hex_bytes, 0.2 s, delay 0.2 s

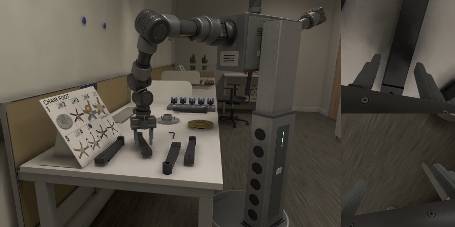R 806 120 1857, 0 100 0, -82 0 -58, 110. L -121 390 1041, 0 100 0, 96 0 27, 56. Base. Camera 429, 0 24 97, 100 0 0

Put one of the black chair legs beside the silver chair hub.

8008008008008008000007FF80180B8008008007E7800800800
